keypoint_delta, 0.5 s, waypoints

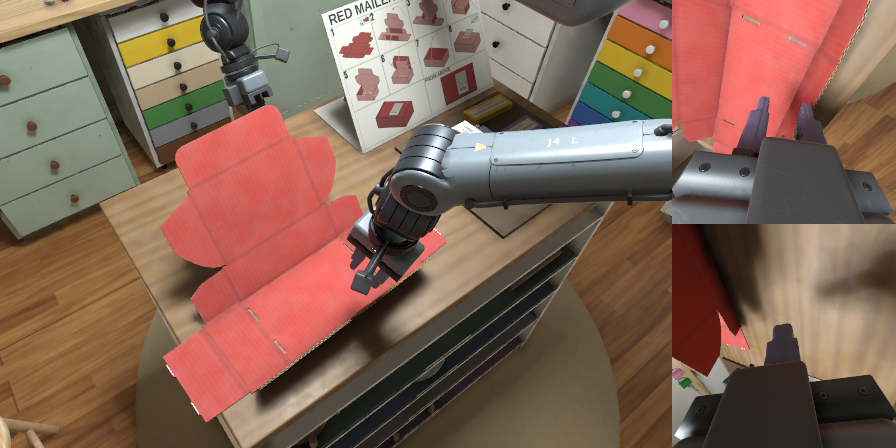R -136 680 781, 32 85 -42, -52 53 67, 0. L 53 671 454, -18 96 19, 75 26 -61, 34. Base. Camera 787, 0 78 63, 100 0 0

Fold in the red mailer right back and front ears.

R500500500502498497498503503 L467523424481498514500488528 B500500500
